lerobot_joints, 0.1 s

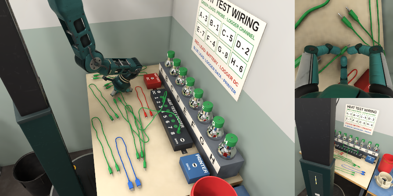R joints -14 3 65 22 -96 -22, 308 178 12, 9 57 -82, 92 28 29, 20, tips 0 -18 137, 16 9 137, -16 9 136. Torso joints 837. Base. Camera -55 -745 797, 39 65 -65, 86 -51 1
{"j1.pos": -13.7, "j2.pos": 2.7, "j3.pos": 65.4, "j4.pos": 22.0, "j5.pos": -96.1, "j6.pos": -21.7, "grip.pos": 14, "thumb_x.pos": 0.0, "thumb_y.pos": -18.5, "thumb_z.pos": 136.7, "index_x.pos": 15.8, "index_y.pos": 9.1, "index_z.pos": 136.8, "middle_x.pos": -15.8, "middle_y.pos": 9.1, "middle_z.pos": 136.1, "t1.pos": 836.6, "forward.pos": 0.0, "left.pos": 0.0, "turn_left.pos": 0.0}

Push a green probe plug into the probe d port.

{"j1.pos": -13.8, "j2.pos": 3.5, "j3.pos": 62.6, "j4.pos": 21.9, "j5.pos": -94.2, "j6.pos": -22.3, "grip.pos": 14, "thumb_x.pos": 0.0, "thumb_y.pos": -18.9, "thumb_z.pos": 136.6, "index_x.pos": 16.1, "index_y.pos": 9.6, "index_z.pos": 136.8, "middle_x.pos": -15.5, "middle_y.pos": 9.4, "middle_z.pos": 136.1, "t1.pos": 836.5, "forward.pos": 0.0, "left.pos": 0.0, "turn_left.pos": 0.0}
